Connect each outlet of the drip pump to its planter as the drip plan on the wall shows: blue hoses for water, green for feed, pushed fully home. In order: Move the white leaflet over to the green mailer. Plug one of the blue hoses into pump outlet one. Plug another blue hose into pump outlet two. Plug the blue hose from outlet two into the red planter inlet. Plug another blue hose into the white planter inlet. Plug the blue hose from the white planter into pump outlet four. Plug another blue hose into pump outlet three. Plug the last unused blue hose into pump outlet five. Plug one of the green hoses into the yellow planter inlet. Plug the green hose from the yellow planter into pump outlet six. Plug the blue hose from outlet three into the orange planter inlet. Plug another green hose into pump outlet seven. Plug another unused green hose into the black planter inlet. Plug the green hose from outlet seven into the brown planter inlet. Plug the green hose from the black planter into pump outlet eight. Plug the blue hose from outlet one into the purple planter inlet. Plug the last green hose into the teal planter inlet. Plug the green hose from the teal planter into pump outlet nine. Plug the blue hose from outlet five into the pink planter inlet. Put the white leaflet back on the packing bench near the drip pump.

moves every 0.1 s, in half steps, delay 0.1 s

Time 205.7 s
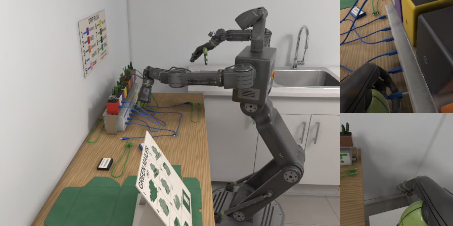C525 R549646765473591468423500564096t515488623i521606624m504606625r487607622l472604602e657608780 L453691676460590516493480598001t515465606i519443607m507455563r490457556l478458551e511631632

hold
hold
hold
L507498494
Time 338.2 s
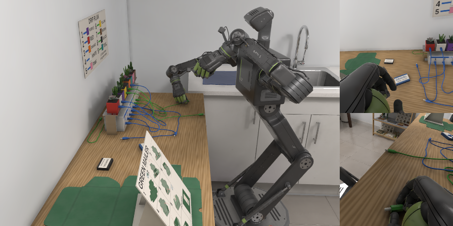C525 R528697708543590499495501400007t518531606i518562608m506544574r490540566l478539559e568645771 L536612577483591539592500540009t517470607i518436608m506457574r490460566l479461560e614604520

hold
Rt499499500i500499500
Rt500502499i501497499m500500499r500500499l500500499
Rt500507497i501493497m500500497r500500497l501500497
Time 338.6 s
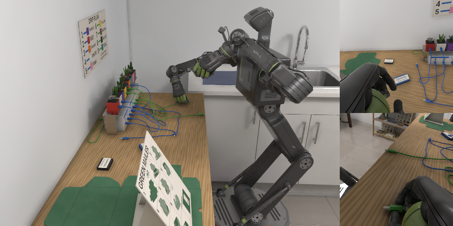C525 R528698708543590499495502400005t518532606i518560607m506544574r490540566l478539559e568645771 L536612577483591539592500540009t517470607i518436608m506457574r490460566l479461560e614604520

Rt500510496i502490496
Rt500510496m500500497r500500497l501501497
R502496500t500510496i501491496m500500497r500500497l501500498
R502484500m500500497r500500497l500500498
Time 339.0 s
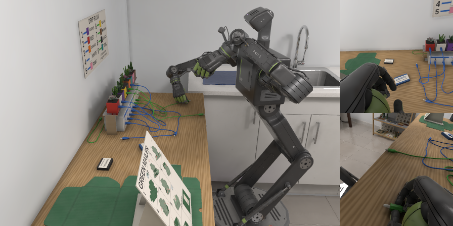C525 R528698708543590500495502400001t519534605i519557606m507544570r490540562l479540556e568645771 L536612577483591539592500540009t517470607i518436608m506457574r490460566l479461560e614604520

R500468498t500509497i501493497m500500497r500500497l500500498
R498456500500504500500t500505498i501496499m500500497r500500497l500500498
R494438501500512500500t500504498m500500497l500501498
R491414504500524500500m500500497r500501498l500501498
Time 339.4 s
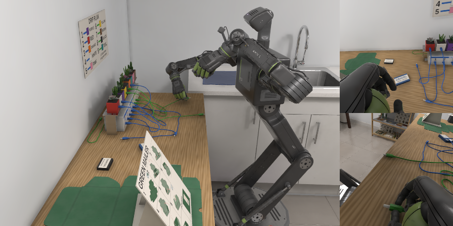C525 R527689708543590498491502400002t518534606i519557608m507544566r490540559l479540553e569642772 L536612577483591539592500540009t517470607i518436608m506457574r490460566l479461560e614604520

R485398506500530500500m500500497
R485394508500532500500m500501498r500501498l500501499
R483398508500536500500
R480404511500540500500
